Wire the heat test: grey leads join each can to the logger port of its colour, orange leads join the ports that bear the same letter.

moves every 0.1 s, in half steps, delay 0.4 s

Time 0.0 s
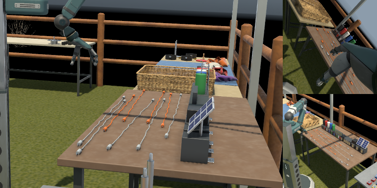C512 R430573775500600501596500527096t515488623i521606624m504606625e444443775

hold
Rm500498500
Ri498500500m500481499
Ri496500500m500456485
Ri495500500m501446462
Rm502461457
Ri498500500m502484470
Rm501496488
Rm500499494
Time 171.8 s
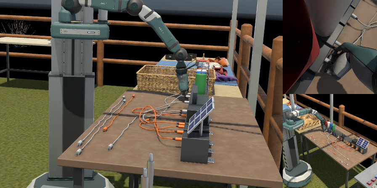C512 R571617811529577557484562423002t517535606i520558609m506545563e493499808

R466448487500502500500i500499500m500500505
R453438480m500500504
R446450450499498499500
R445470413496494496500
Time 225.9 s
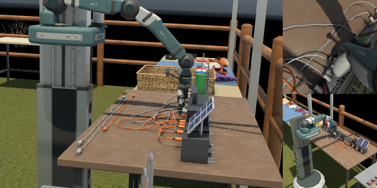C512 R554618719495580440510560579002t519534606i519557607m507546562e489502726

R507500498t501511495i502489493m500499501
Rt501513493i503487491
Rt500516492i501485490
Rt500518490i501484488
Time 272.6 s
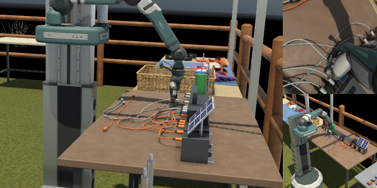C512 R548613741500580440502560580002t518535606i519557607m507546562e492486747

R508500500t501512494i503487491m500501499
Rt500508497i502490494
hold
Rm500500501
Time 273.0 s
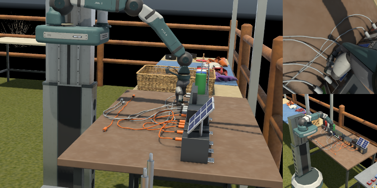C512 R555618740499580440503560580000t518536605i519557607m507545562e493498746

hold
hold
hold
R501500499500508503500
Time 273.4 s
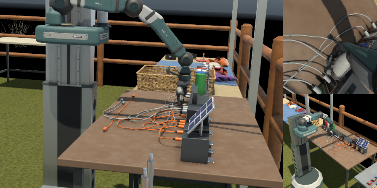C512 R556618740500580440503560580002t518535606i519557607m507546561e493499746

R506500497500516506500
R506498497499520507500
R506498497499518507500
R506498497499512504500
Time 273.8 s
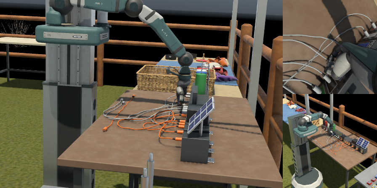C512 R556618740499580440504560580002t518535606i519557607m507546562e493499746

R504500498
R507500498
R507500498
R510500498
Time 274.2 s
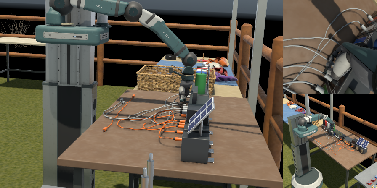C512 R556618739487579441511561579002t518535606i519557607m507546562e492505745

R510500498
R507500498
Rt501511494i503488492m500499500
Rt501514493i503486491
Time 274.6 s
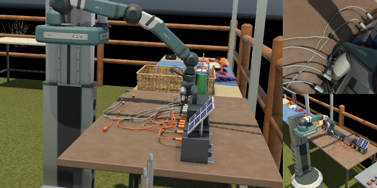C512 R558618739486579441512561579002t518535606i519557607m507546562e492508745

Rt501516491i504485489
Rt501519489i504482487
R508496500500498497500t502521487i505480485
R513496498
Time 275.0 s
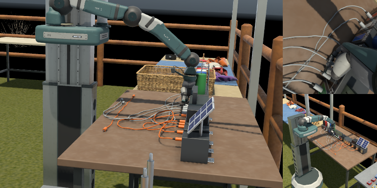C512 R559618738486579441512561579001t519535606i519557607m507545562e492511745

R514496497500498494500
R514496497500496492500
R517494497500494492500
R520494496500492489500
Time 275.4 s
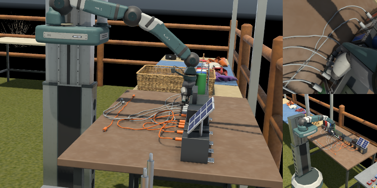C512 R559618738488580441512561579000t519536606i519557607m507545562e492510745

R520492496499492486500
R523488496501492484500t501520486i505481486
R523488496499494486500
R517492497
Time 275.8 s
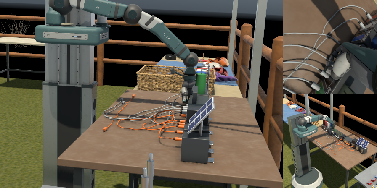C512 R561618738494580440511560579000t520536605i519557607m507545562e492508744

R515492498500500497500
hold
hold
R506496500t500510495i502489494
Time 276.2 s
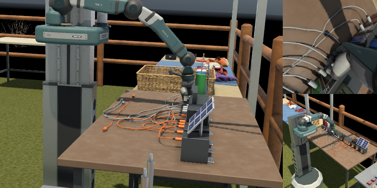C512 R562617738504580440512559580000t520537604i518558607m507545562e493502744

R497498500500502500500t499500500i500499500
R493500502t500498500i500502500
R489500500t501496501i500503500
R482498502t500494501i499506500m500499503
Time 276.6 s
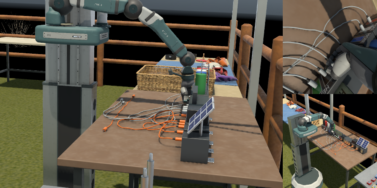C512 R562617738504580440511559580000t520537604i518558607m507545562e493502744

R477492504t499493502i499506500m500499507
R478478509500498500500t498497501i499504500m500499508
R479462513500496500500i500501500m500500506
R468446517499496501500i500499500m500500505
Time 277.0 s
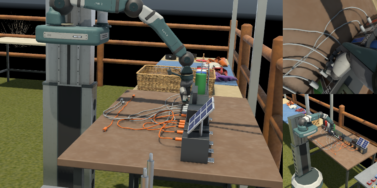C512 R560617738504580440512559580005t520533605i518561608m507545563e493500745

R452438513500498500500
R430446487501516496500
R411462455503534491500
R404476433505548488500
